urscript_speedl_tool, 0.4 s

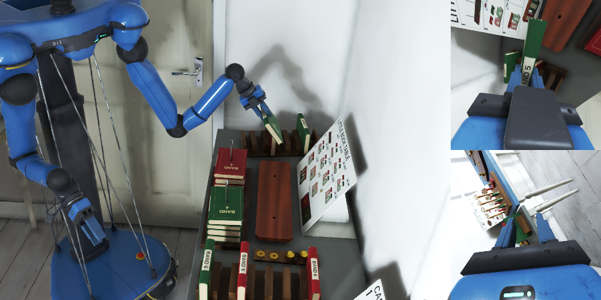R -373 1052 1043, 59 58 -56, -42 81 40, 43. L 177 957 1646, 57 82 1, -82 57 -3, 22. Base. Camera 1209, 1 57 82, 100 -2 0

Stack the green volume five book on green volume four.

speedl(in_tool([0.000, 0.000, 0.000, 0.00, 0.00, 0.00]), a=5) # right
rq_move(139) # right
speedl(in_tool([0.205, 0.085, -0.072, 0.51, 0.06, 0.05]), a=5) # left
rq_move(253) # left
set_base([0.000, 0.000, 0.000])
